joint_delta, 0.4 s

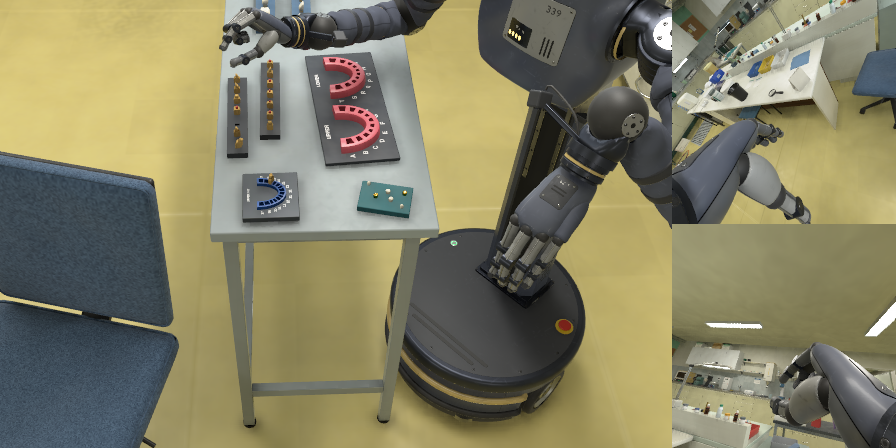R joints -17 30 16 126 -50 -14 102, 514 -381 277, 96 8 -26, 27 -34 90, 11, tips 15 29 124, 15 65 126, 6 43 74, -10 40 66, -21 39 60. L joints 60 48 -24 112 56 -108 34, 534 298 334, 0 0 -100, -100 0 0, 96, tips 15 12 123, 21 -106 124, 4 -106 125, -13 -107 122, -28 -104 102. Torso joints 746. Base. Camera 1223 611 1178, -47 -46 -75, -73 69 3

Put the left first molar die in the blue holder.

R402496559535736202321501t500500500i499500500m500500500r500500499l500500500 L499500500500500501500500 B500500500
